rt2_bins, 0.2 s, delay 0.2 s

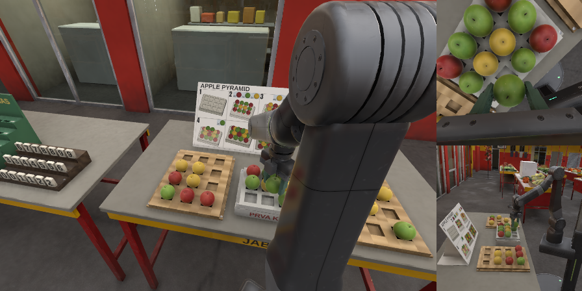R 397 164 121, 0 -1 -100, -37 -93 1, 55. Base. Camera -97 50 626, 67 45 -59, 56 -83 0

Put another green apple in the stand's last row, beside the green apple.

0 128 128 128 128 128 128 135 128 128 128
